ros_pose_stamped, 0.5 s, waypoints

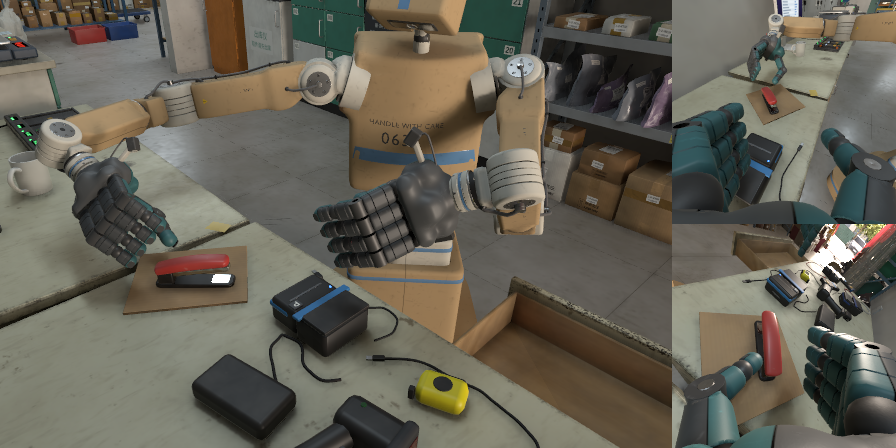R 558 -507 229, 39 76 -51, 87 -12 48, 63, tips 0 -46 180, 43 43 184, 14 43 184, -14 43 184, -43 43 184. L 586 -134 305, -25 -88 -41, -96 28 -1, 110, tips 0 69 180, 43 -66 183, 14 -66 183, -14 -66 183, -43 -66 183. Camera 1321 -104 723, -86 -7 -51, -8 100 0
right_pose: {position: {x: 0.5581, y: -0.5075, z: 0.2290}, orientation: {x: -0.577, y: -0.651, z: -0.477, w: 0.123}}
right_gripper: {position: 0.0633}
right_thumb: {thumb_x: 0.0000, thumb_y: -0.0458, thumb_z: 0.1803}
right_index: {index_x: 0.0427, index_y: 0.0432, index_z: 0.1838}
right_middle: {middle_x: 0.0142, middle_y: 0.0432, middle_z: 0.1838}
right_ring: {ring_x: -0.0142, ring_y: 0.0432, ring_z: 0.1838}
right_little: {little_x: -0.0427, little_y: 0.0432, little_z: 0.1838}
left_pose: {position: {x: 0.5861, y: -0.1344, z: 0.3053}, orientation: {x: 0.503, y: -0.672, z: 0.330, w: 0.432}}
left_gripper: {position: 0.1096}
left_thumb: {thumb_x: 0.0000, thumb_y: 0.0689, thumb_z: 0.1804}
left_index: {index_x: 0.0427, index_y: -0.0665, index_z: 0.1834}
left_middle: {middle_x: 0.0142, middle_y: -0.0665, middle_z: 0.1834}
left_ring: {ring_x: -0.0142, ring_y: -0.0665, ring_z: 0.1834}
left_little: {little_x: -0.0427, little_y: -0.0665, little_z: 0.1834}

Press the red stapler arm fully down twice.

right_pose: {position: {x: 0.5460, y: -0.5350, z: 0.2857}, orientation: {x: -0.576, y: -0.652, z: -0.477, w: 0.125}}
right_gripper: {position: 0.0645}
right_thumb: {thumb_x: 0.0000, thumb_y: -0.0464, thumb_z: 0.1803}
right_index: {index_x: 0.0427, index_y: 0.0435, index_z: 0.1838}
right_middle: {middle_x: 0.0142, middle_y: 0.0435, middle_z: 0.1838}
right_ring: {ring_x: -0.0142, ring_y: 0.0435, ring_z: 0.1838}
right_little: {little_x: -0.0427, little_y: 0.0435, little_z: 0.1838}
left_pose: {position: {x: 0.5862, y: -0.1343, z: 0.3051}, orientation: {x: 0.504, y: -0.672, z: 0.330, w: 0.431}}
left_gripper: {position: 0.1104}
left_thumb: {thumb_x: 0.0000, thumb_y: 0.0697, thumb_z: 0.1803}
left_index: {index_x: 0.0427, index_y: -0.0659, index_z: 0.1832}
left_middle: {middle_x: 0.0142, middle_y: -0.0659, middle_z: 0.1832}
left_ring: {ring_x: -0.0142, ring_y: -0.0659, ring_z: 0.1832}
left_little: {little_x: -0.0427, little_y: -0.0664, little_z: 0.1835}
